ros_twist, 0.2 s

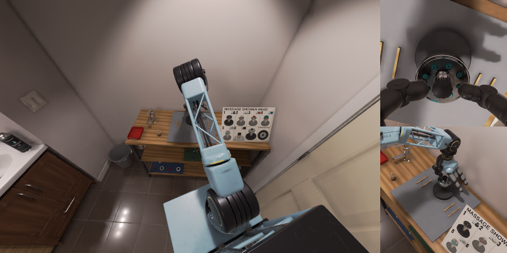R 847 -191 154, -1 0 -100, -16 -99 0, 38, tips 0 -32 158, 30 122 160, 0 29 160, -30 123 158. Camera 14 173 909, 63 -25 -73, -37 -93 0

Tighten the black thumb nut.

twist: {linear: {x: 0.003, y: -0.001, z: 0.000}, angular: {x: 0.01, y: -0.01, z: 1.78}}
gripper: {position: 0.038}
thumb: {thumb_x: 0.000, thumb_y: 0.000, thumb_z: 0.000}
index: {index_x: 0.000, index_y: 0.000, index_z: 0.000}
middle: {middle_x: 0.000, middle_y: 0.000, middle_z: 0.000}
ring: {ring_x: 0.000, ring_y: 0.000, ring_z: 0.000}
